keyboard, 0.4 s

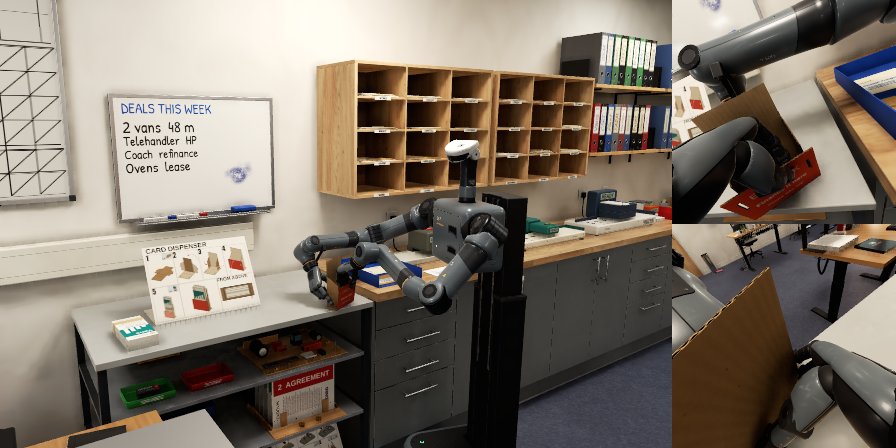R -13 691 2067, 72 68 9, -27 40 -88, 72, tips 17 -13 122, 29 107 123, 6 44 75, -13 40 66. L 56 649 2064, 7 96 27, 80 11 -59, 0, tips 17 -40 123, 24 -52 124, 6 -51 123, -13 -49 121. Base. Camera 1614, 0 19 98, 100 0 0

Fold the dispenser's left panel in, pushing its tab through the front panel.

R> f1 x1 L> a4 w2
